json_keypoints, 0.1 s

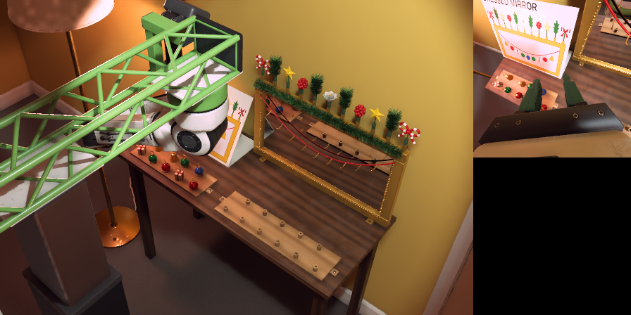R 688 291 295, 60 36 -72, 53 -85 1, 43. Base. Camera -389 -743 1545, 55 48 -69, 65 -76 0
{"arm": {"points": [616.7, 247.5, 381.6, 671.7, 317.5, 295.2, 704.6, 264.3, 295.7]}, "base": [0.0, 0.0, 0.000]}

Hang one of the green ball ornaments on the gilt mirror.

{"arm": {"points": [609.8, 247.0, 372.7, 667.3, 317.1, 288.1, 698.8, 263.1, 287.9]}, "base": [0.0, 0.1, 0.000]}
